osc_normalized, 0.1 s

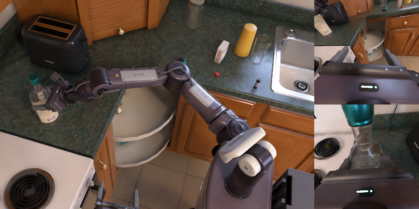R 801 -177 535, 87 4 -49, 6 -100 1, 80. L 409 46 461, 26 -91 -31, -94 -17 -29, 110. Camera 237 407 1494, 12 -59 -80, -96 -28 6

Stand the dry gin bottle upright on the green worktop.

[0.000, 0.000, 0.000, 0.000, 0.000, 0.000, -0.27, 0.000, 0.000, 0.000, 0.000, 0.000, 0.000, -1.00]
